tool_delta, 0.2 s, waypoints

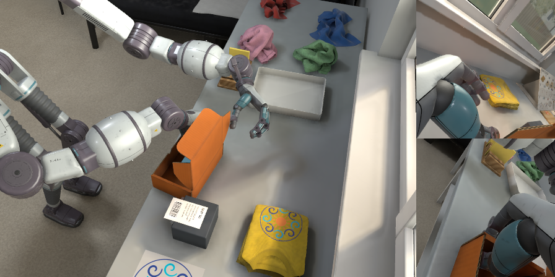R -46 1068 932, 15 98 -9, 56 -1 83, 4, tips 21 43 153, 31 66 154, 6 70 154. L 122 963 892, -44 35 -83, -88 1 47, 53, tips 21 -21 153, 29 -95 154, 6 -94 154. Base. Camera 1830, 0 75 66, 100 0 0

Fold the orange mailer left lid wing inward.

R501500505500500500496t503522493i498487495m500493497 L501528506500500500499t500500500i500500500m500500500 B500500500
